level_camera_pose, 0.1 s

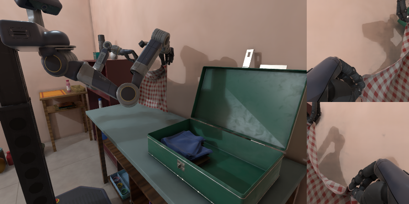R 63 50 976, 10 87 48, 19 -50 85, 0, tips 16 47 122, 26 53 125, 4 53 125, -13 47 122, -28 50 109. L -142 49 1262, 51 86 -6, -86 51 9, 0, tips 15 -51 120, 23 -54 124, 3 -53 124, -13 -50 121, -28 -52 109. Base. Camera 450, -1 28 96, 100 3 0
R516513494510587548519450585000t500500500i500500500m500500500r500500500l500500500 L465512566551586494414551509000t500500500i500500500m500500500r500500500l500500500 B500500500

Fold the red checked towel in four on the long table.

R521514496511587549519450585000t503520489i494485493m501493496 L469514569550586494414550509000t504485492i497513494m501506497
